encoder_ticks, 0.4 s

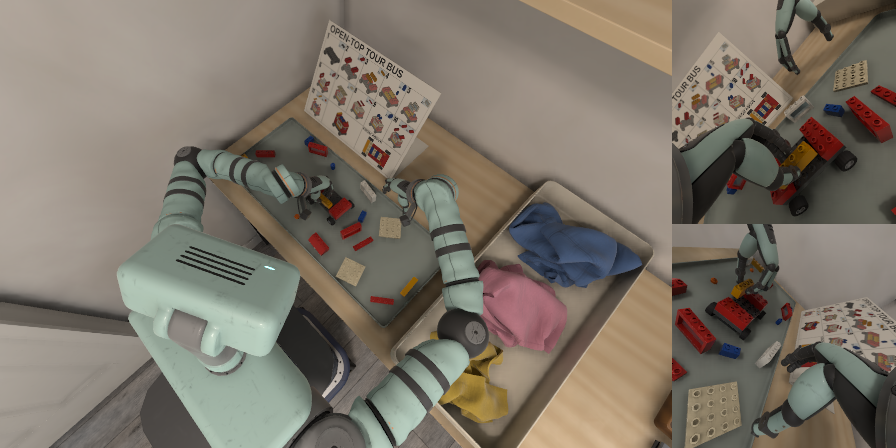R joints 93 29 -62 67 114 -72 -5, 603 53 98, 0 0 -100, 22 98 0, 74, tips 12 -4 104, 20 82 105, 6 82 105. L joints 50 68 -32 137 82 -109 101, 470 214 85, 0 0 -100, -100 3 0, 10, tips 13 -28 104, 20 -51 105, 6 -50 105. Torso joints 154. Base. Camera 227 -146 897, 24 31 -92, 72 -69 -4
3103,2382,1343,2814,3349,1226,1987,74,12,-4,104,20,82,105,6,82,105,2622,2820,1683,3602,2977,808,3199,10,13,-28,104,20,-51,105,6,-50,105,154,0,0,2048

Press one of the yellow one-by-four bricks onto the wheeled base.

3103,2382,1343,2814,3350,1226,1986,74,12,-4,104,20,82,105,6,82,105,2639,2810,1659,3588,2985,788,3176,0,15,-45,98,19,-42,102,5,-42,102,154,0,0,2048
